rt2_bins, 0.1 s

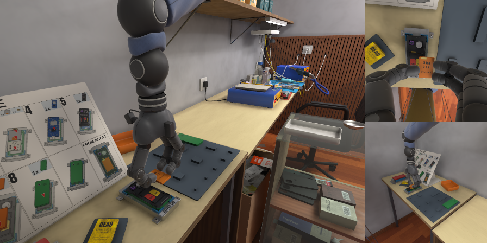R 561 155 841, 1 -1 -100, 22 -97 1, 26, tips 0 -25 159, 15 24 160, -15 24 160. Camera 208 387 1150, 69 -62 -37, -67 -74 -2

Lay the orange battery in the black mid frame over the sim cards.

0 127 135 124 128 128 128 236 128 128 128 128 128 128 128 128 128
